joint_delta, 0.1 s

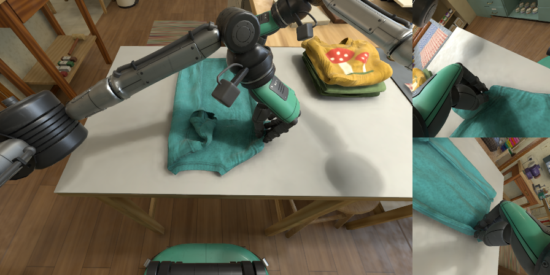R joints 86 31 -69 62 102 -66 -65, 658 -113 884, 19 3 -98, 10 99 5, 0, tips 16 40 125, 21 52 126, 3 46 125, -13 47 122, -28 49 109. L joints 74 12 -66 97 84 -81 -33, 390 -127 886, 2 4 -100, 35 94 5, 0, tips 15 -38 125, 22 -52 126, 4 -49 126, -12 -47 122, -28 -49 109. Torso joints 194. Base. Head 0 46. Camera 158 0 1227, 55 0 -84, 0 -100 0

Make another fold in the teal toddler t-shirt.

R508502496510490497512500t502523491i498484494m502496498r500501500l500501500 L502504507508501500513500t506456473i496527486m501514492r500499500l500499500 B500500500
